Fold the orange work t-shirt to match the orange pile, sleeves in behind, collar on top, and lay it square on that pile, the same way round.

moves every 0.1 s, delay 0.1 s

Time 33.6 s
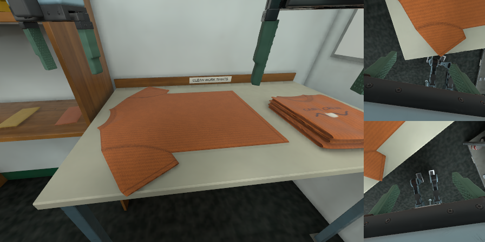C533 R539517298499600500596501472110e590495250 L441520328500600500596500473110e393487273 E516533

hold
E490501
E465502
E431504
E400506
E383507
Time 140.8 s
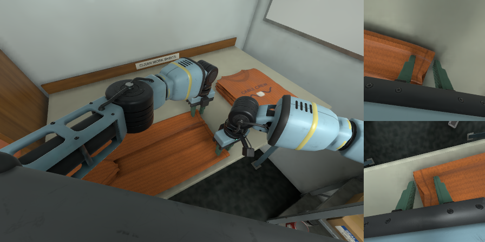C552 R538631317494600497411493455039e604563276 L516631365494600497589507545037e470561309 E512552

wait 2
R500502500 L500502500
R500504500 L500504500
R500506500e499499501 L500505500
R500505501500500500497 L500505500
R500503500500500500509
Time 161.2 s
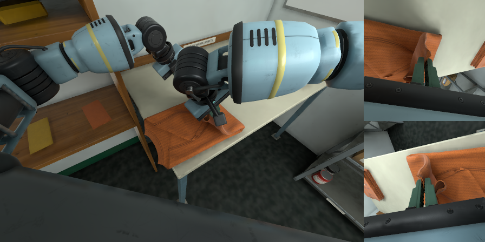C552 R526590329541588525425548455005e574523290 L500590374542587525575452546005e414548316 E512552

R513500510500499500500 L512500510500499500500e516496504 B488512497
R513500509 L513500509 B488513497
R513499510 L512499509 B488513498
R511499510 L511500509 B488512498
R511500509500499499500 L511500509501499500500 B489512498
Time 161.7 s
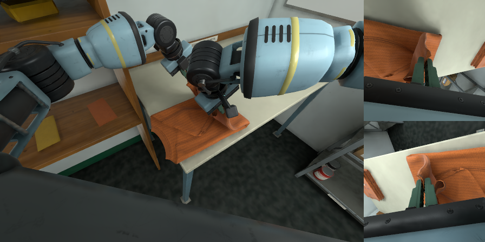C552 R533589334541588525425548454005e579523289 L506589379541588525574452546005e423546318 E512552

R513501509 L512501509 B489512498
R512500509 L511500509 B489511498
R511500509 L511500508 B489511497
R511500509 L511499508500499500500 B489511497
R511500508501499500500 L510500508 B490511498
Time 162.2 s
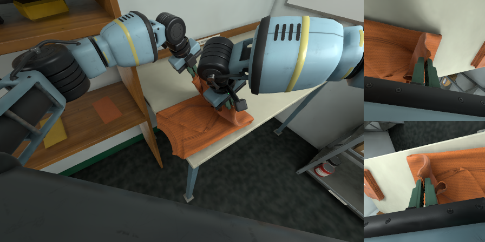C552 R540590339541587526426549453005e582524288 L513590384541588526574452547005e432546319 E512552

R511500508 L509500508 B490510499
R510500508 L509500508 B490510498
R510500508 L509500507 B491510498
R509499507 L510500506 B491510498
R508500507 L508500507500499500500 B492509498
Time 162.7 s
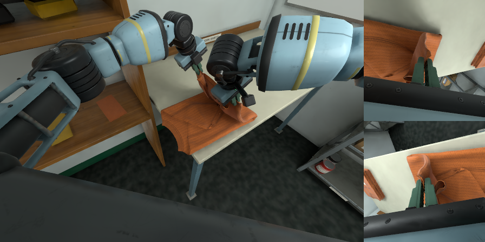C552 R545590343541587527427549453005e584524287 L517590387541588526574452547005e440546318 E512552

R508500507500499500500 L508500507 B492508498
R508500506 L507500506 B493507499
R508500506 L507500506 B493507499
R507500505 L506500506 B493507499
R506500505 L506500505 B494506499
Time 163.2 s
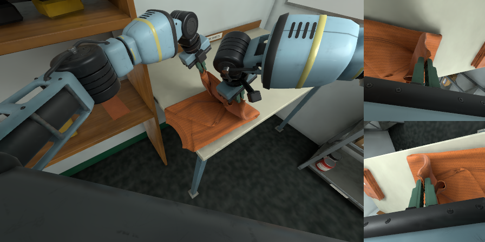C552 R549590347541587527427549452005e586525286 L522590391541588526573452548005e450546317 E512552

R505500504 L505500504 B495506499
R505500504 L505500504 B495505499
R504500504e500497499 L504500504500499500500 B496505499
R503499503 L504500503 B496504499
R503499503 L504500503 B497503499
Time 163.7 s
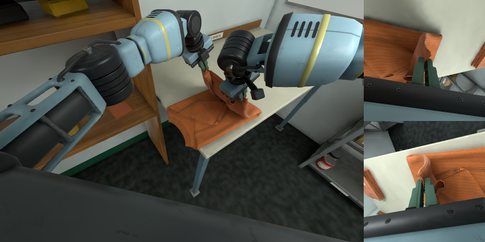C552 R552590349541587527427549452005e587525286 L524590393540588526573452548005e458545315 E512552

R503501502 L503501502 B497502499
R503500502 B498502500
L501500501
R500500501 L500500501 B499501500
hold
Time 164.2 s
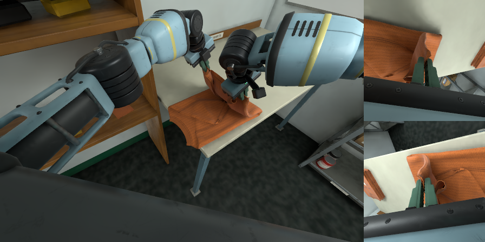C552 R553590350541587527427549452005e587525286 L525590394540588526573452549005e464544313 E512552

hold
hold
hold
hold
L500500500
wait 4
R496504498 L496503499
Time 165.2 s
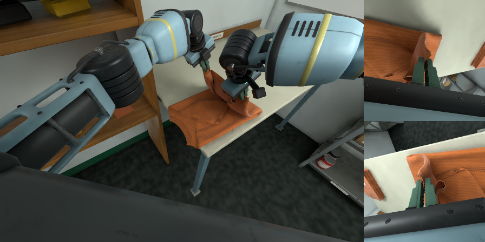C552 R553590350541587527427549452005e587525286 L525590394540588527573452548005e464544313 E512552

R492507496500500499500 L492507497501500499500
R489510494 L488511495501500498500
R488511493501499499500 L487513494501500498500
R488513492501499498500 L488513492501500498500
R487515492501500498500 L488514491
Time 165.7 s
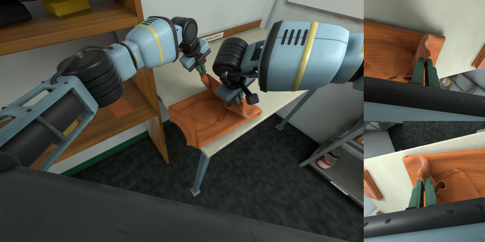C552 R549594348542587528428550452005e585527287 L521594392542587528572450548005e450549317 E512552

R486516491501500498500 L486515491501500498500
R486516491501500498500 L485516491501500498500
R485517491501500498500 L485517490501500498500
R485517490502500498500 L485517490501500498500
R485517490 L485518490501500498500
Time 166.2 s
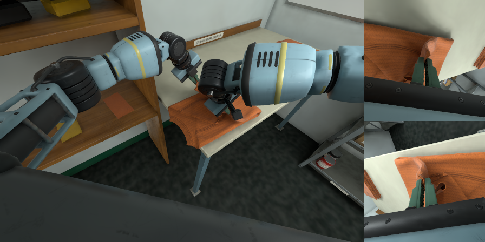C552 R541603343545584529430554453005e579531289 L514602387544585530570447547005e433555318 E512552

R484518489501500498500 L484518489501501498500e473508496
R484517490501500498500 L484517490501501498500
R484516490502500498500 L484516490501500497500
R485515490502500498500 L485515490501500498500
R485514490501500498500 L485514491501500498500
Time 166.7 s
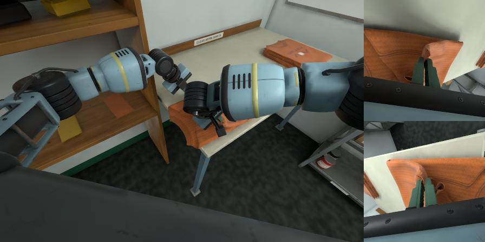C552 R534611338548582531432557455005e571536292 L506611382547582531569443545005e419560316 E512552

R486512491501500498500 L486513491501500498500
R487512492 L487512491501500498500
R488511493501500499500 L488511492501500498500
R489510493501500498500 L489510493
R491508494 L490509494501500499500
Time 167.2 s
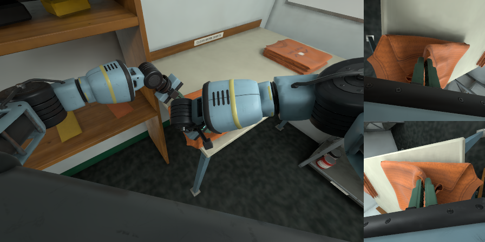C552 R526619333550580533434560456005e564541293 L498619377551579533566439544005e409565312 E512552

R492507495501500499500 L492507495
R496504497 L495504497
hold
R500500500
hold
hold
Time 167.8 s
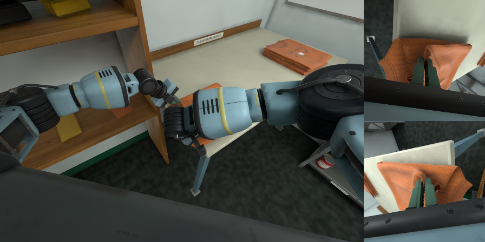C552 R522622331552578534435562457005e560543293 L494622375552579534565438544005e405566310 E512552

L500500500
R499501499
R497503498 L498503499501500499500
R495505497501500499500 L495505497
R493506496 L493507496501500499500
R492507495501500498500 L493507495501500498500
R492508495 L493509495
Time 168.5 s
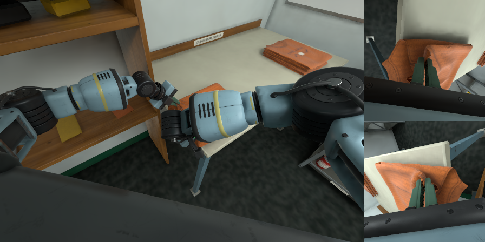C552 R521623330553578535435563457005e557545293 L493623374552578535565437543005e403567309 E512552

R492508495501500499500 L493508496501500499500e492501496
R493507495501500499500 L493507496501500499500e492500496
R495505496 L495505497
R497503498500500499500 L497503498500500499500
hold
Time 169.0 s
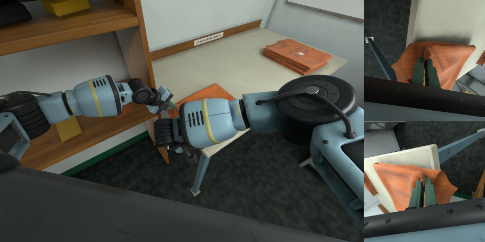C552 R517627327554576536437565458005e553548293 L489627372554576536563435542005e399569307 E512552

hold
hold
hold
R499500499 L498500499
R497500498 L497501498
R495500497 L496501497
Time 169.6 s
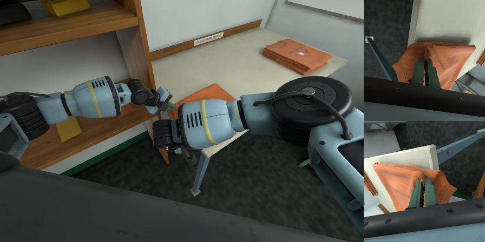C552 R516628327555576536437566458005e552549293 L489628371555576536563434542005e398569306 E512552

R496500498500500500506 L496500497500500500506
hold
R500500500500500500509 L500499500500500500511
R501499501 L502499501
R502498501500500500507 L502498502500500500507
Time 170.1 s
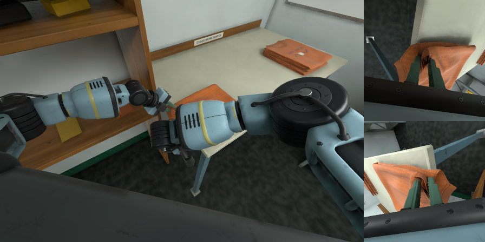C552 R515628326555576536437566458017e551549293 L488628371555576536563434542017e397569306 E512552

R504496502 L503497502
R504496502 L503496502
R500498500 L500497500
R495500497 L496499497
R492500495 L493500495
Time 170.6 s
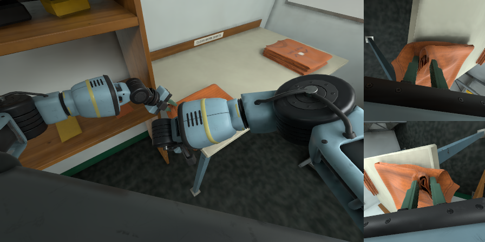C552 R515626327555576536437565458024e552548293 L488626371555576536563435542024e398568306 E512552

R491500494500500500504 L491500494500500500504
R491500493 L490500494
R490500493500500500511 L490500493500500500508
R489500493 L489500493
R489500493500500500507 L489499493500500500507
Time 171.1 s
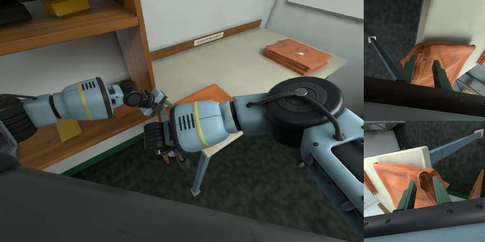C552 R510626323555576536437565458035e548549293 L483626368555576536563435542035e393568304 E512552

R489499493 L490499494
R490499494500500500504 L491499493500500500504
R492499495 L491500494
R493499496 L493500495
R496500497 L496500498
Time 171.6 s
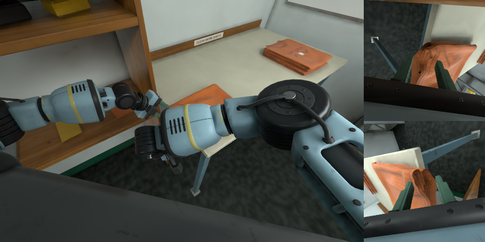C552 R505626320555576536437565458046e544550292 L478626364555576536563434542046e387567300 E512552

R499500499
hold
hold
R502502501501500500508 L501501500500500500508
R503504502501500500518 L502503501500500500518
R505505503 L503505502
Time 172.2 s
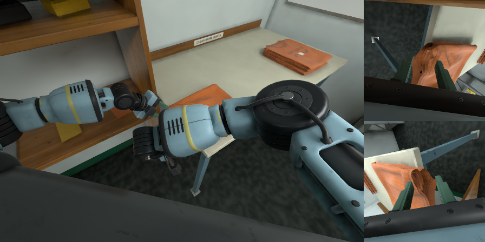C552 R505626320555575536437566458050e543550292 L478626364555576536563434542047e387567300 E512552

R505505504500500499513 L503506503501500499516
R506506504 L503506503
R505507504500500499511 L504506502500500499510e505501503
R506507504 L505507503e506500504
R506507504 L505507504501500500500
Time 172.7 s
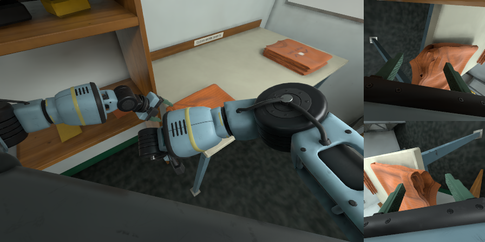C552 R508629322556575536438567459088e544551292 L479629365556575536562433542088e389569301 E512552

R507507504 L506507504
R507507504 L506507504
R506507504 L506507504
R506506504501500500492 L506507503500500500493
R505506503 L504506503
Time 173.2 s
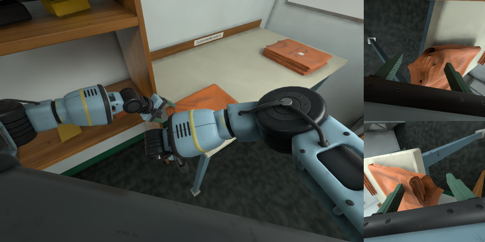C552 R511633324556574537438567459088e546553292 L483633367556574537562433541088e392571302 E512552

R503506502500500500492 L503506502500500500494
R502505502 L502505502
R502503501500500500496 L502504501500500500497
R501503501 L502503501
R501503501 L501502501
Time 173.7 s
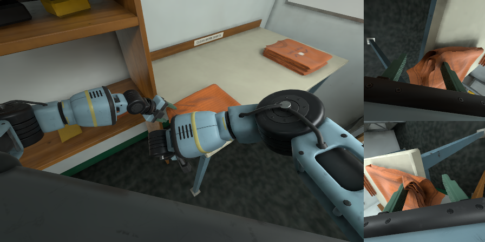C552 R513636325556574537438567459072e547555292 L484636368556574537562433541072e395572303 E512552

hold
hold
hold
R500500500500500500497 L501501500500500500497
L501501501500500500491
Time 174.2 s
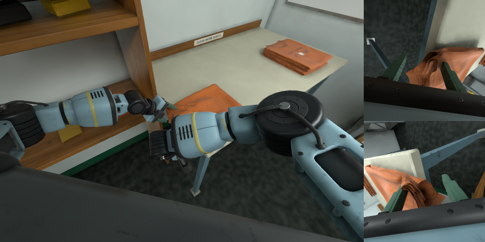C552 R513636325556574537438567459072e547555292 L485636369556574537562433541071e395573303 E512552

R501501500500500500494
hold
R500501500
R499500500499500500492 L500501500500500500492
R500499500 L500500500
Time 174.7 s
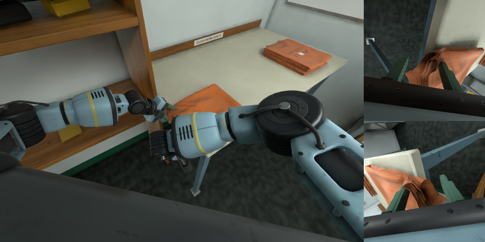C552 R514636325556574537438568459057e547555292 L485636369556574537562433541057e396573304 E512552

R500500500500500501492 L499500499499500500492
R500499500 L499499500
R499499499499499501490 L499500500499500501490
R499498500499500501490 L500498500500500501490
R499499500499500501490 L499500499499500501492
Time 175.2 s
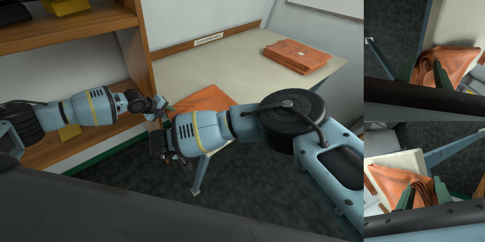C552 R514635326556574537438568459039e547554292 L485635369557574537561432541038e395572304 E512552

R500498500500500500490 L499498500
R500499499499500501493 L500498500500500501490
R500498500499500501500 L500499500500500501492
R500499501499500501492 L500498500499500500490
R501498501 L500498501
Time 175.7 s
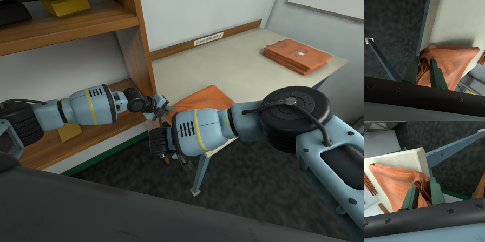C552 R514633325556574537438567459018e548553292 L485633369556574537562433541019e395572304 E512552

R502499501500500500492 L501499501500500500491
R503498502 L503498502
R503499502499500501495 L503499501499500501495
R502499502499500501495 L502498502499500501495
R501501501
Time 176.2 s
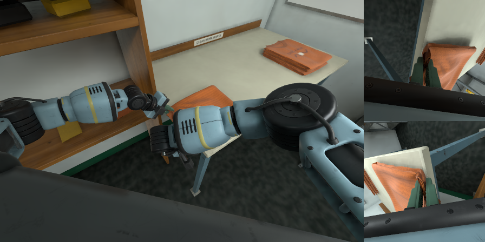C552 R515631326556574537438567459008e549552293 L486631370556574537562433541007e395571304 E512552

hold
L501502500
hold
hold
L500502500
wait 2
R501497500 L501497500
R501491501499500501500 L501491500
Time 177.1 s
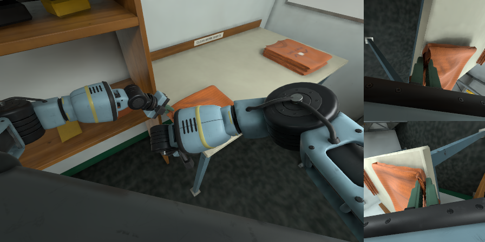C552 R515631326556574537438567459008e549551293 L486631370556574537562433541007e396571304 E512552

R502487501 L501486501499500501500
R502484501499500502500 L502483502499500502500
R503481502499500503500 L504481503499500502500
R505479503498500503500 L505479503498500503500e506486508
R506478504497500503500 L507478504497500504500e509484509
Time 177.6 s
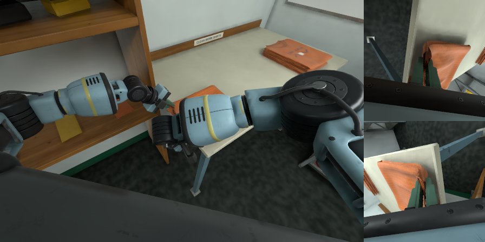C552 R516622327553577536436564458008e553546293 L487622371554576536564435542007e396567306 E512552

R508476505497500504500 L508475506497500504500e512484510
R510474506497500504500 L510474506497500504500
R510473507497500504500 L511473506497500504500
R510471507497500504500 L511470507497500505500
R510470507497500505500 L510469507497500505500
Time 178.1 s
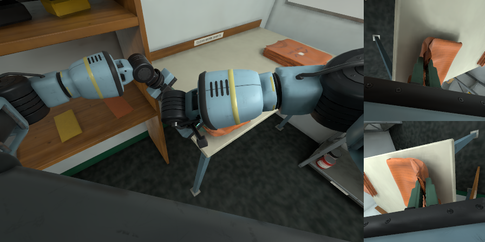C552 R520610330548582532432558455008e563537293 L492610373548582532568442545007e402559311 E512552

R510468506496500505500 L509468506497500505500
R510467506496500504500 L508467505497499505500
R510465505497499504500 L508465504497499505500e518476507
R510464505497499505500 L508465504497499505500e520475507
R510464504497499505500 L508465503497499505500e520477505
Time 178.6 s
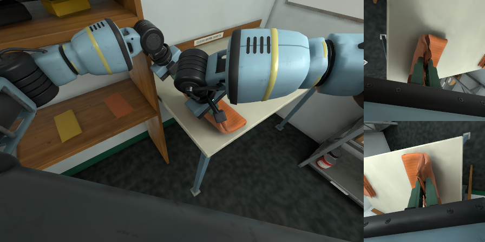C552 R526592333540587527428549451008e573527290 L497592376540587527572452549007e412549315 E512552

R509465504496499505500 L508465502496499505500e521478504
R507466503496499504500 L506465501497499504500
R506467501497499504500 L504467500497499504500
R505468499497499504500 L503468499497498504500
R505471497497499504500 L503470496497498505500
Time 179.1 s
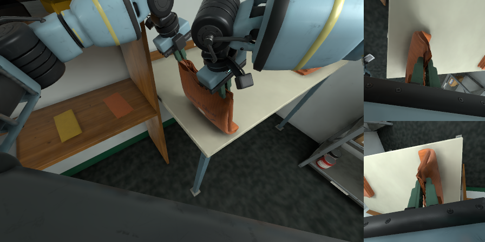C552 R530573334532592523425539447007e580519286 L500573377532592522575461553007e422537317 E512552

R505473495497499504500 L504473494497499504500
R505474494497499504500 L504474493498499504500
R505477493498499503500e506485492 L503478492498499503500
R505480492498499502500e505481490 L503480491498499503500
R505482493498499502500e507485490 L503482492498499503500
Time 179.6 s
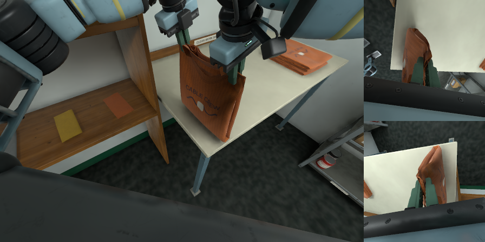C552 R533558331525595519424531443007e585513282 L502558373525595518576469557007e430528317 E512552

R504485494498499503500 L502485493498499503500
R502491496 L502491495
R501497499 L500497498
hold
hold
